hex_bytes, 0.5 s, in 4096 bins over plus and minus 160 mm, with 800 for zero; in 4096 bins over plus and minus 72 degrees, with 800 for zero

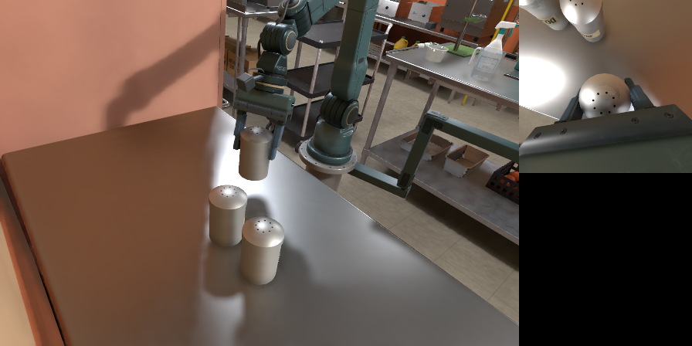R 29 384 625, -11 95 -30, -93 0 36, 67. Camera 496, 6 58 81, 99 -10 0

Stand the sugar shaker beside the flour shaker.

B7AB0E9E58438067367A5
